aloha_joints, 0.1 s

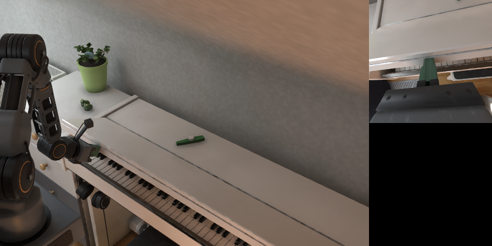R joints -36 41 138 -145 53 -1, 431 161 856, 81 1 -59, 1 -100 1, 0. Torso joints 526. Camera -235 -812 1761, 63 53 -57, 64 -76 0
[-0.621, 0.721, 2.409, -2.524, 0.932, -0.014, 0.00, 0.526]

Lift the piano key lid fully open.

[-0.553, 0.618, 2.352, -2.517, 0.818, -0.116, 0.01, 0.526]
